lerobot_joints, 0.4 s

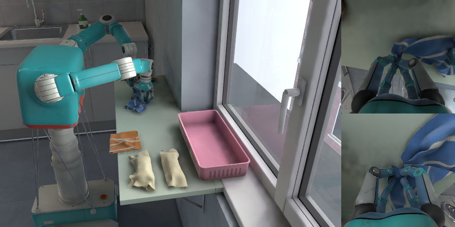R joints 107 8 -95 62 114 -73 -83, 456 89 13, -8 3 -100, -89 46 8, 20, tips 0 -17 121, 15 0 121, 0 16 122, -16 0 122. L joints 103 71 -96 125 -80 71 43, 389 236 58, -1 0 -100, 88 -47 -1, 0, tips 0 3 121, 9 0 122, 0 -5 123, -6 0 124. Torso joints 303. Base. Camera 376 -1494 768, 12 88 -47, 99 -15 -1
{"right_j1.pos": 106.8, "right_j2.pos": 7.7, "right_j3.pos": -95.1, "right_j4.pos": 61.8, "right_j5.pos": 113.5, "right_j6.pos": -72.5, "right_j7.pos": -82.7, "right_grip.pos": 16, "right_thumb_x.pos": 0.0, "right_thumb_y.pos": -16.8, "right_thumb_z.pos": 121.3, "right_index_x.pos": 15.0, "right_index_y.pos": 0.0, "right_index_z.pos": 121.1, "right_middle_x.pos": 0.0, "right_middle_y.pos": 16.2, "right_middle_z.pos": 121.9, "right_ring_x.pos": -15.9, "right_ring_y.pos": 0.0, "right_ring_z.pos": 122.1, "left_j1.pos": 102.9, "left_j2.pos": 70.9, "left_j3.pos": -96.2, "left_j4.pos": 124.6, "left_j5.pos": -80.3, "left_j6.pos": 71.1, "left_j7.pos": 42.7, "left_grip.pos": 0, "left_thumb_x.pos": 0.0, "left_thumb_y.pos": 3.3, "left_thumb_z.pos": 121.3, "left_index_x.pos": 9.2, "left_index_y.pos": 0.0, "left_index_z.pos": 122.0, "left_middle_x.pos": 0.0, "left_middle_y.pos": -5.1, "left_middle_z.pos": 123.4, "left_ring_x.pos": -5.6, "left_ring_y.pos": 0.0, "left_ring_z.pos": 123.9, "t1.pos": 303.2, "forward.pos": 0.0, "left.pos": 0.0, "turn_left.pos": 0.0}

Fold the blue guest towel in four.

{"right_j1.pos": 106.6, "right_j2.pos": 7.6, "right_j3.pos": -95.2, "right_j4.pos": 61.8, "right_j5.pos": 113.5, "right_j6.pos": -72.4, "right_j7.pos": -82.7, "right_grip.pos": 0, "right_thumb_x.pos": 0.0, "right_thumb_y.pos": 1.6, "right_thumb_z.pos": 111.6, "right_index_x.pos": -10.3, "right_index_y.pos": 0.0, "right_index_z.pos": 105.1, "right_middle_x.pos": 0.0, "right_middle_y.pos": -10.9, "right_middle_z.pos": 105.1, "right_ring_x.pos": 11.5, "right_ring_y.pos": 0.0, "right_ring_z.pos": 104.3, "left_j1.pos": 102.9, "left_j2.pos": 70.9, "left_j3.pos": -96.2, "left_j4.pos": 124.6, "left_j5.pos": -80.2, "left_j6.pos": 71.1, "left_j7.pos": 42.7, "left_grip.pos": 0, "left_thumb_x.pos": 0.0, "left_thumb_y.pos": -15.4, "left_thumb_z.pos": 107.1, "left_index_x.pos": -18.8, "left_index_y.pos": 0.0, "left_index_z.pos": 100.0, "left_middle_x.pos": 0.0, "left_middle_y.pos": 24.8, "left_middle_z.pos": 96.9, "left_ring_x.pos": 26.6, "left_ring_y.pos": 0.0, "left_ring_z.pos": 96.6, "t1.pos": 303.1, "forward.pos": -0.2, "left.pos": 0.0, "turn_left.pos": 0.0}
